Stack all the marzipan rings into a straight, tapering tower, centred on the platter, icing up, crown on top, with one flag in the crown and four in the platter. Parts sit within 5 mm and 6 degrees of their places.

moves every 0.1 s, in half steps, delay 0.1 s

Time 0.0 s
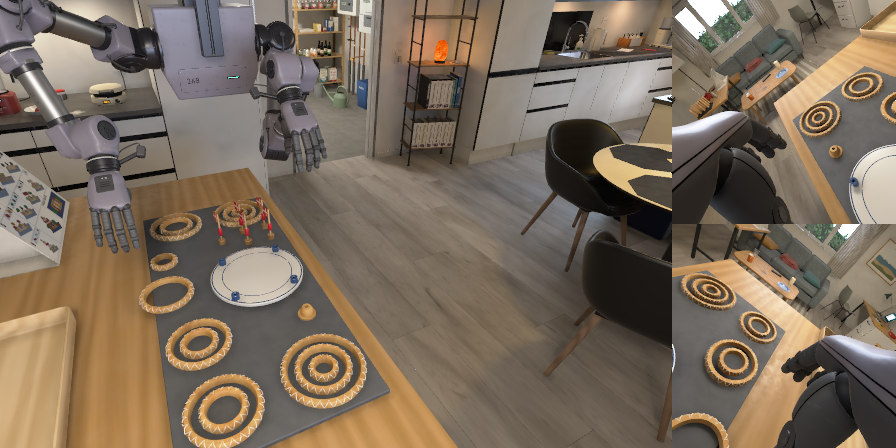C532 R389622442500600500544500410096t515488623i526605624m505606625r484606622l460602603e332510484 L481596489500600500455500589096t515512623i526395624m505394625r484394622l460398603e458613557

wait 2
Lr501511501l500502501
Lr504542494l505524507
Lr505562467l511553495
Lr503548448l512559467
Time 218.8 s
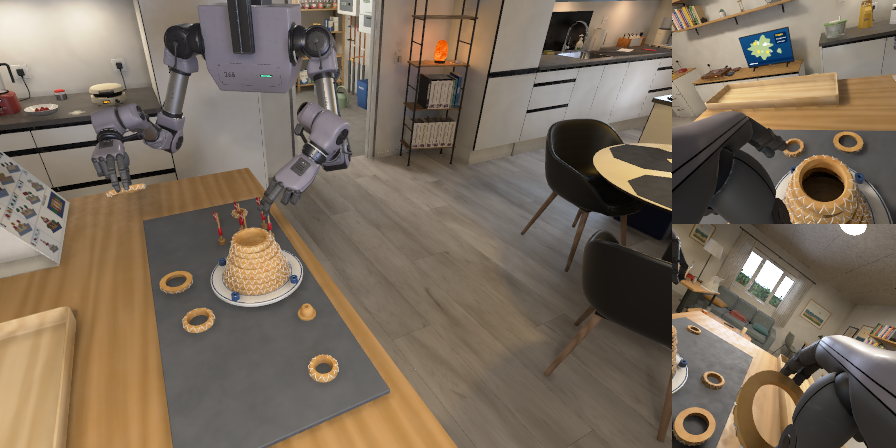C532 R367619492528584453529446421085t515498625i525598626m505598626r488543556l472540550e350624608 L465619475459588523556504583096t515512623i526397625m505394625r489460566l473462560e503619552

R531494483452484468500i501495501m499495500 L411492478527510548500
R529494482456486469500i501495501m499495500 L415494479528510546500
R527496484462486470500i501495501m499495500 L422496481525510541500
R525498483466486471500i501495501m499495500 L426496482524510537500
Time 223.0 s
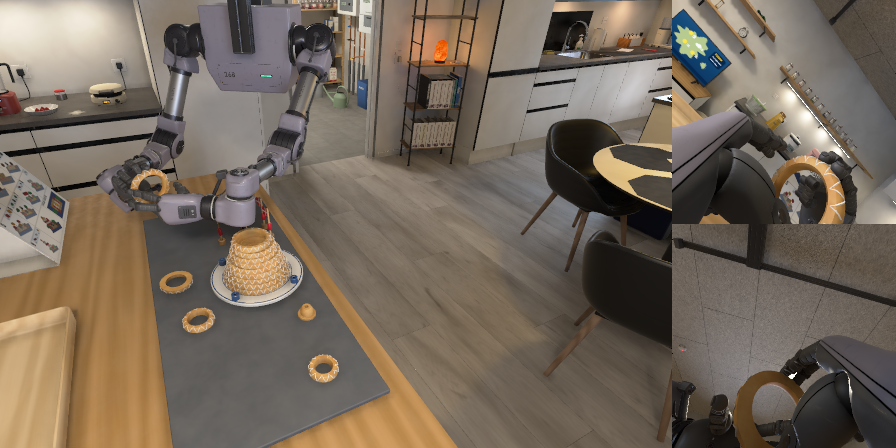C532 R388612479573500432490401489085t515498624i525598626m505598626r488543556l472540550e356625591 L394612473422499563562511577096t515512623i526397625m505394625r489460566l473462560e467608540

Ri502495501m499495500 L492500508
Ri502495501m498495500 L492500508
Ri502495501m498496500 L490500508
Ri502495501m498496500
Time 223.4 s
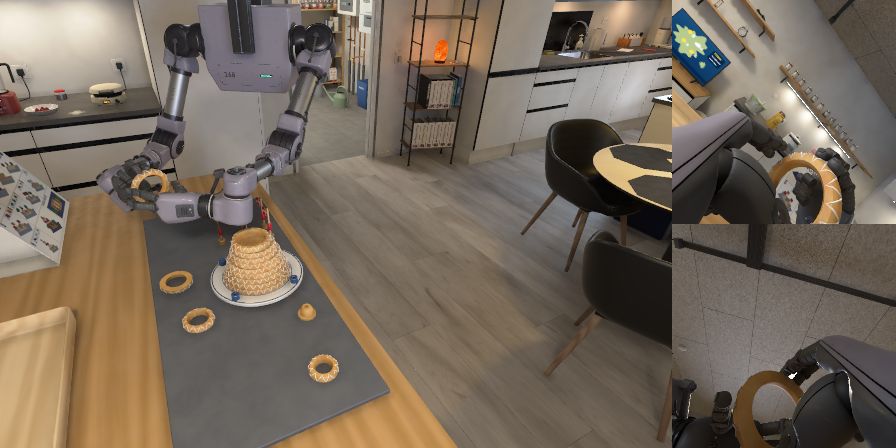C532 R388612479573500432490401489085t515498624i525598626m505598626r488543556l472540550e356625591 L392612475422499563562511577096t515512623i526397625m505394625r489460566l473462560e466608542

Ri502495501m498495500 L497500503
Ri502495501m498495500
Ri502495501m498495500
Ri502495501m498495500 Lt500495501i500501500m500501500
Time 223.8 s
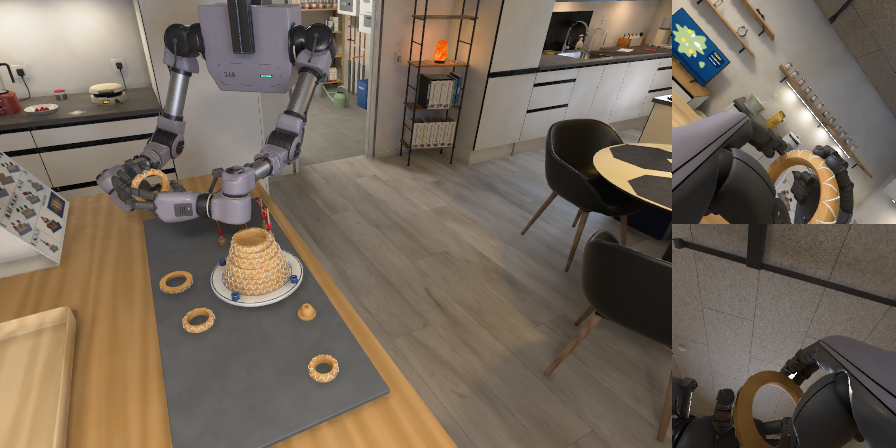C532 R388612479573500432490401489085t515498624i525598626m505598626r488543556l472540550e356625591 L391612475422499563562511577096t515512623i526397625m505394625r489460566l473462560e466609542

Ri502495501m498496500 Lt500492501i500503500m500504500
Ri502495501m498496500 Lt500492501i500503500m500505500
Ri502495501m498495500 Lt500498501i500500499m500505500
Ri502495501m498495501 Li500496499m500505500
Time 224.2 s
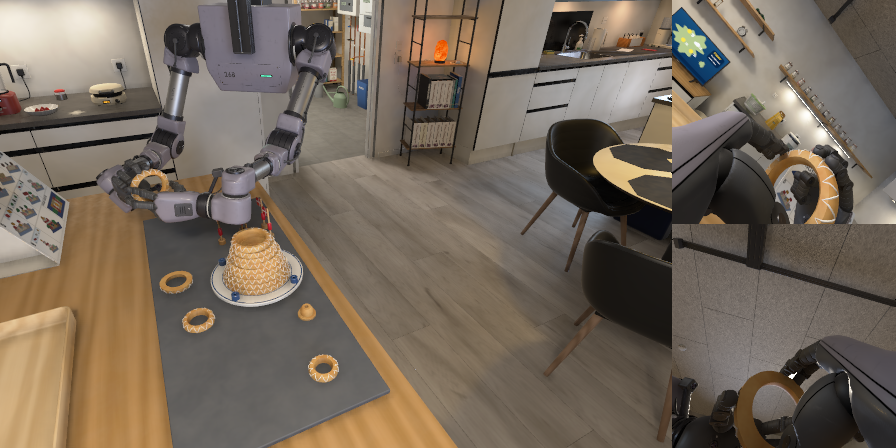C532 R388612479573500432490401488085t515498624i525598626m505598626r488543556l472540550e356625591 L391612475422499563562511577092t515508624i525403627m505398625r489460566l473462560e466609542

Ri502495501m498495501 Li501493498m500505500
Ri502495501m498495500 Lm500505500
Ri502495501m498495500 Lt500499500m500505500
Ri502495501m498495500 Lm500505500
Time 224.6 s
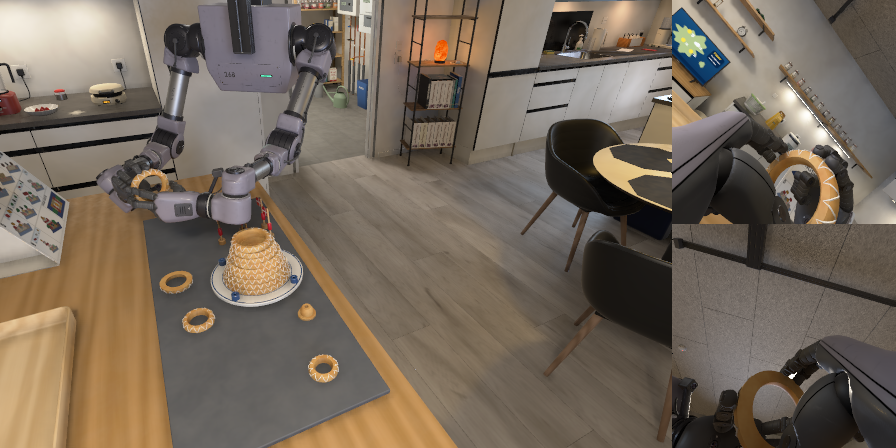C532 R388612479573500432490401489085t515498624i525598626m505598626r488543556l472540550e356625591 L391612475422499563562511577092t515509624i525399626m505404625r489460566l473462560e466609542

Ri502495501m498495500 Lt501498500m500501500
Ri502495501m498495500 Lt501492502i500501500m500502500r500500499l500500499
Ri502495501m498495500 Lt500487503i500503501m500504500r500500497l500500497
Ri502495501m498495500 Lt500486503i500503501m500506500
